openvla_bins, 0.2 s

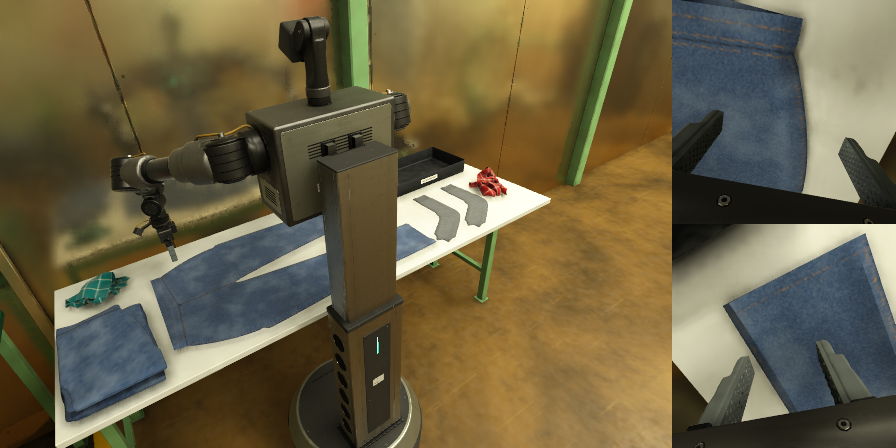R 93 -185 1897, 7 84 53, 33 48 -81, 60. L -640 104 1530, 7 84 53, -52 -42 74, 110. Base. Camera 964, -7 -84 -54

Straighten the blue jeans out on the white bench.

129 124 136 126 106 114 134 128 128 128 128 128 128 255 128 128 128
